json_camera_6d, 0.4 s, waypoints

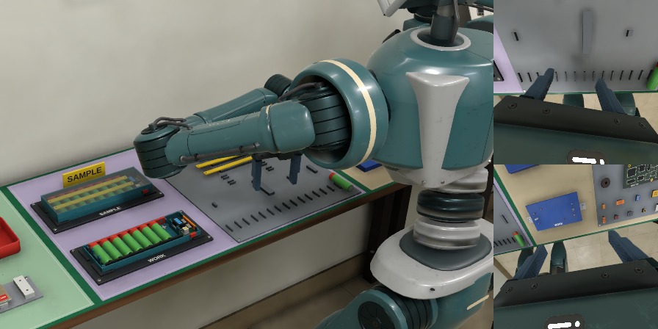R 405 -226 1793, -4 86 52, 80 -28 52, 110. L 60 35 1637, -5 86 51, 93 -15 35, 75. Base. Camera 934, 5 -86 -52
{"right": {"position": [0.405, -0.226, 1.793], "rotation": [-0.595, -0.433, 0.677, 0.803, -0.284, 0.524], "gripper": 0.110}, "left": {"position": [0.060, 0.035, 1.637], "rotation": [-0.375, -0.492, 0.786, 0.926, -0.152, 0.347], "gripper": 0.075}, "base": [0.000, 0.000, 0.000]}

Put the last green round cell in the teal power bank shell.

{"right": {"position": [0.405, -0.226, 1.793], "rotation": [-0.595, -0.433, 0.677, 0.803, -0.283, 0.525], "gripper": 0.110}, "left": {"position": [0.167, 0.012, 1.695], "rotation": [0.398, -0.457, 0.795, 0.916, 0.239, -0.321], "gripper": 0.075}, "base": [0.000, 0.000, 0.000]}
